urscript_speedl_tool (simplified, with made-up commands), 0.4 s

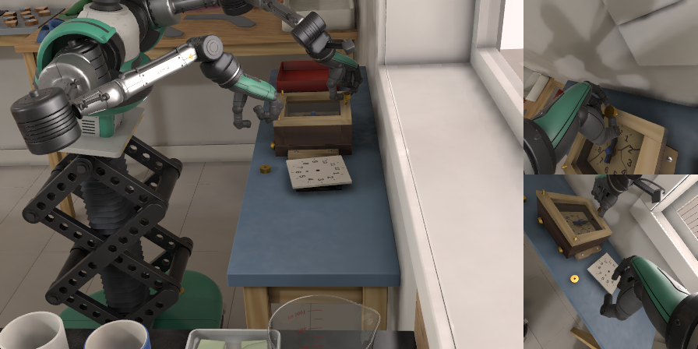R -43 559 1272, 0 100 0, 94 -1 35, 18, tips 17 24 106, 17 70 108, 6 43 74, -10 40 66, -22 39 60. L 164 593 1491, 0 100 0, -73 0 -68, 10, tips 17 -30 106, 18 -64 108, 6 -45 63, -10 -41 56, -22 -41 51. Base. Camera 1552, -3 47 88, 100 7 0

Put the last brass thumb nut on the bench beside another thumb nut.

right: speedl(in_tool([0.000, 0.000, 0.000, 0.00, 0.00, 0.00]), a=5)
right: rq_move(207)
right: set_thumb([0.000, 0.000, 0.000])
right: set_index([0.000, 0.000, 0.000])
right: set_middle([0.000, 0.000, 0.000])
right: set_ring([0.000, 0.000, 0.000])
right: set_little([0.000, 0.000, 0.000])
left: speedl(in_tool([-0.028, -0.004, -0.036, 0.00, 0.00, 0.18]), a=5)
left: rq_move(255)
left: set_thumb([0.000, 0.000, 0.000])
left: set_index([0.000, 0.000, 0.000])
left: set_middle([0.000, 0.000, 0.000])
left: set_ring([0.001, -0.004, -0.001])
left: set_little([-0.002, -0.004, -0.004])
set_base([0.000, 0.000, 0.000])
